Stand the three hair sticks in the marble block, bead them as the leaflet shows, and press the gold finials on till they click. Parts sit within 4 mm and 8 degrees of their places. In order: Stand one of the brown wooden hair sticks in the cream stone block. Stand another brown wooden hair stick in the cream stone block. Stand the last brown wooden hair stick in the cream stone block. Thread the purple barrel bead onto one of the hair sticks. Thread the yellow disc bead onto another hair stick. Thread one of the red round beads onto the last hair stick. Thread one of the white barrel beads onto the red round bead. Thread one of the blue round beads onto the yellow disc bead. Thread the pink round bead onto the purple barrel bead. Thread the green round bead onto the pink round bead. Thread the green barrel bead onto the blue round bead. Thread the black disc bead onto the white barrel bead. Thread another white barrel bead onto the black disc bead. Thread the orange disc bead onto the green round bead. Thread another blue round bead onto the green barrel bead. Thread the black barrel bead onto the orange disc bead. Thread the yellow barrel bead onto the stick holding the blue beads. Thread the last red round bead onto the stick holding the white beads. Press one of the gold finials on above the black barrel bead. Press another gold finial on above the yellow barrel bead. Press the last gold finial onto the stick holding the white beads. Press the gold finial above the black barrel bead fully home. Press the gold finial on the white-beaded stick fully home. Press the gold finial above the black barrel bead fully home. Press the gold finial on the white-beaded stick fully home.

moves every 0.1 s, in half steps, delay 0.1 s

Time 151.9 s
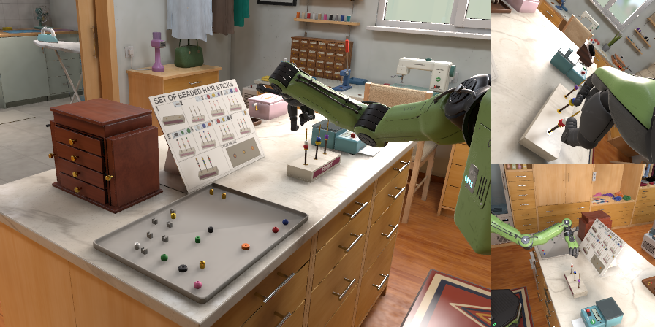C521 R548595578518598508546484587012t517528607i517566608m506543574r490540566e588574514

R450522448491464488500
R451522447493462489500
R452522445493462491500
R451522442493462491500
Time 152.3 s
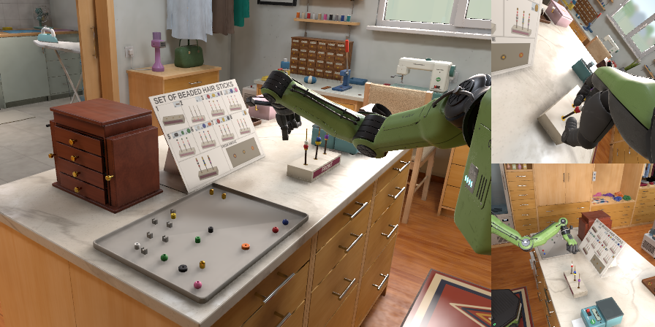C521 R538600567524597509520486597012t517528607i517566608m506543574r490540566e587580510

R450524438492462493500
R451524434492462493500
R453522430492462493500
R452522426491462495500
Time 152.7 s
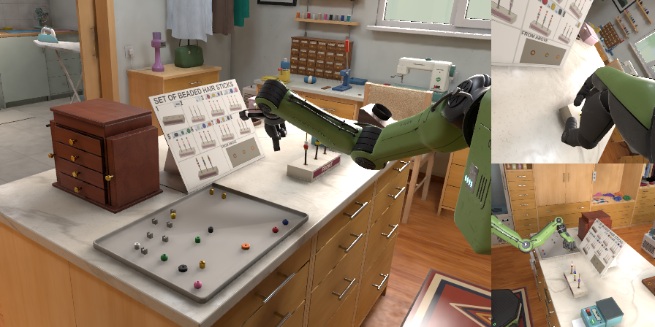C521 R528604553527596511491491599012t517528607i517566608m506543574r490540566e585587506

R452522421491462495500
R452522419491462497500
R454520416491462497500
R455520412490462499500
